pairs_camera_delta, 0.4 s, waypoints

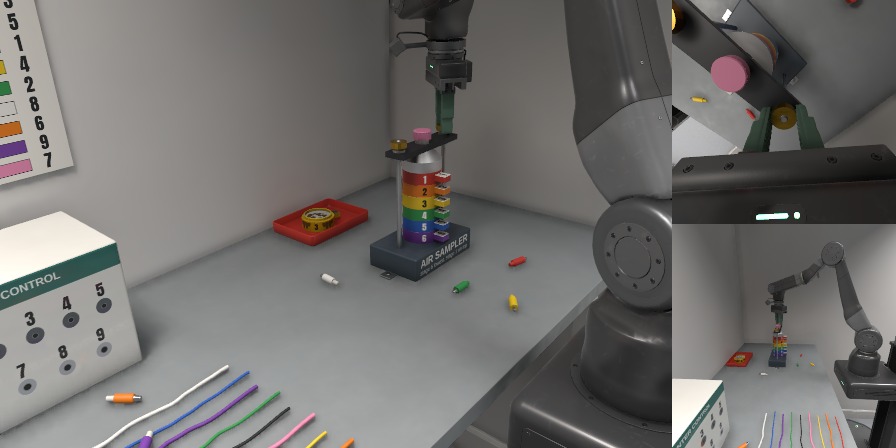R 200 -185 1080, 5 92 40, -9 -39 91, 27. Base. Camera 1323, -5 -91 -40

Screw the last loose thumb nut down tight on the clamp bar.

position x=+0 y=+0 z=+0 rotation rx=+2.8 ry=+44.5 rz=+19.7 grip=-26 | base forward=+0 left=+0 turn_left=+0.0
